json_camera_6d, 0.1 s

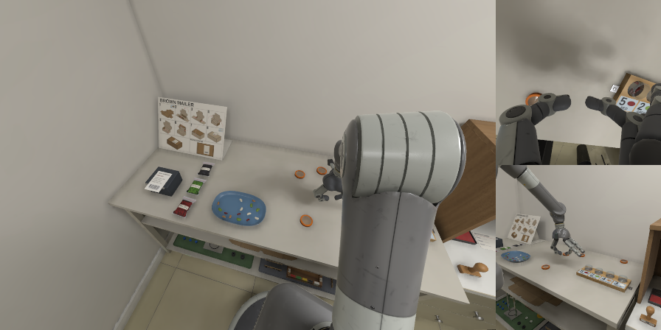R 361 146 786, 12 67 73, 99 -10 -8, 23, tips 0 -24 158, 30 124 157, 0 22 161, -30 123 159. Base. Camera 764, 0 -68 -73
{"arm": {"position": [0.361, 0.146, 0.786], "rotation": [-0.020, -0.736, 0.677, 0.992, -0.096, -0.075], "gripper": 0.023, "thumb": [0.000, -0.024, 0.158], "index": [0.030, 0.124, 0.157], "middle": [0.000, 0.022, 0.161], "ring": [-0.030, 0.123, 0.159]}, "base": [0.000, 0.000, 0.000]}

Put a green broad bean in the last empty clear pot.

{"arm": {"position": [0.308, 0.145, 0.789], "rotation": [-0.002, -0.733, 0.680, 0.993, -0.081, -0.084], "gripper": 0.023, "thumb": [0.000, -0.025, 0.158], "index": [0.030, 0.124, 0.158], "middle": [0.000, 0.022, 0.160], "ring": [-0.030, 0.125, 0.157]}, "base": [0.000, 0.000, 0.001]}
